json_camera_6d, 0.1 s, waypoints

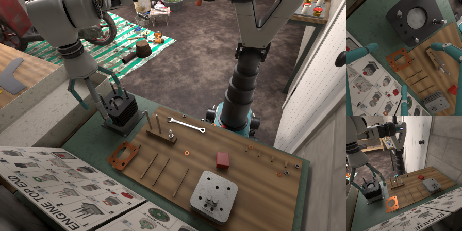R -230 -30 643, 13 65 75, 99 -2 -16, 128, tips 0 -70 200, 61 35 199, -62 36 200. Base. Camera 662, -7 -62 -78
{"arm": {"position": [-0.230, -0.030, 0.643], "rotation": [0.087, -0.763, 0.641, 0.987, -0.019, -0.157], "gripper": 0.128, "thumb": [0.000, -0.070, 0.200], "index": [0.061, 0.035, 0.199], "middle": [-0.062, 0.036, 0.200]}, "base": [0.000, 0.000, 0.000]}

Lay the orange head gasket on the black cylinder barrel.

{"arm": {"position": [-0.195, 0.034, 0.635], "rotation": [0.343, -0.730, 0.591, 0.922, 0.141, -0.361], "gripper": 0.100, "thumb": [0.000, -0.054, 0.199], "index": [0.047, 0.027, 0.199], "middle": [-0.049, 0.028, 0.200]}, "base": [0.000, 0.000, 0.000]}
